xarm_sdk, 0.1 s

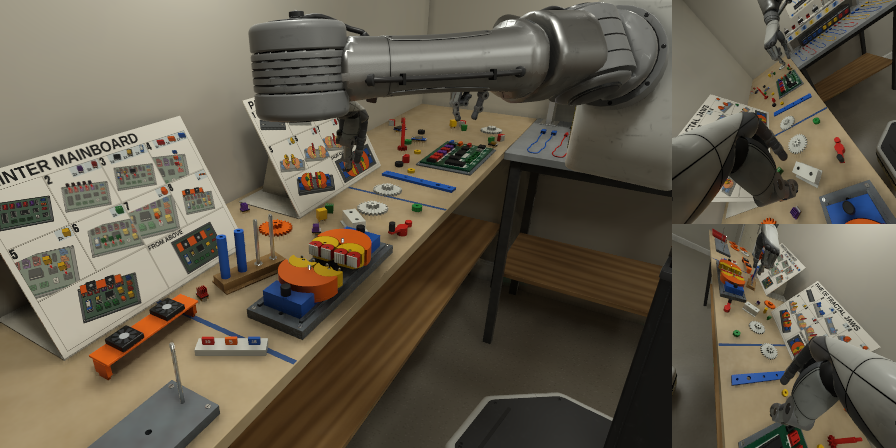R 500 -268 185, 0 0 -100, 57 82 0, 18, tips 15 27 134, 16 74 136, 7 47 80, -11 43 71. L 501 204 184, 0 0 -100, -34 94 0, 18, tips 15 -27 134, 16 -75 136, 7 -47 80, -11 -44 71. Base. Camera -123 964 533, 59 -67 -45, -75 -66 0
right.set_servo_cartesian([499.7, -268.1, 184.6, -179.8, 0.1, 145.0])
right.set_gripper_position(145)
right.move_thumb(14.7, 26.9, 134.2)
right.move_index(16.3, 74.5, 135.8)
right.move_middle(7.2, 47.2, 80.2)
right.move_ring(-10.8, 43.4, 71.0)
left.set_servo_cartesian([501.0, 204.3, 183.9, -179.8, 0.1, -159.8])
left.set_gripper_position(149)
left.move_thumb(14.6, -26.7, 134.2)
left.move_index(16.2, -74.9, 135.8)
left.move_middle(6.9, -47.1, 79.9)
left.move_ring(-10.6, -43.7, 70.9)
base.move(0.0, 0.0, 0.0)

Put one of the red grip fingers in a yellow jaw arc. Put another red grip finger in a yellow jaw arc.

right.set_servo_cartesian([500.1, -267.3, 184.5, -179.7, 0.1, 145.0])
right.set_gripper_position(147)
right.move_thumb(14.3, 27.0, 134.2)
right.move_index(16.0, 75.0, 135.8)
right.move_middle(7.1, 47.3, 80.4)
right.move_ring(-10.8, 43.4, 71.1)
left.set_servo_cartesian([501.5, 205.1, 183.4, -179.7, 0.1, -159.8])
left.set_gripper_position(147)
left.move_thumb(14.3, -26.3, 134.2)
left.move_index(15.7, -75.2, 135.7)
left.move_middle(6.9, -46.8, 79.8)
left.move_ring(-10.7, -43.7, 70.6)
base.move(9.0, -19.7, -0.7)
